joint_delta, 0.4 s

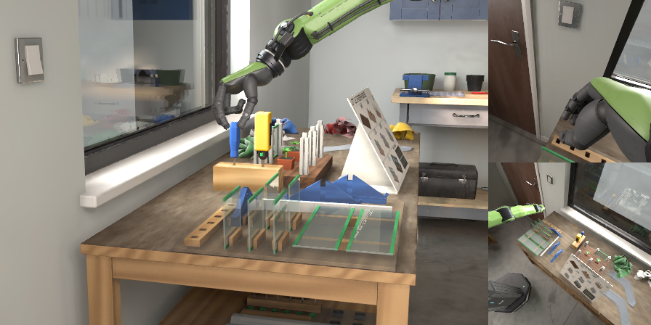R joints -51 84 38 21 155, 259 -825 266, 42 9 -90, 28 -96 3, 16, tips 15 31 124, 24 63 126, 6 63 125, -10 40 66. Torso joints 873. Base. Camera 1479 -193 451, -88 -44 -19, -45 89 0

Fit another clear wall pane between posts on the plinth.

R500500501499500501t500499500i500500500m500500500r500500500 B552499472
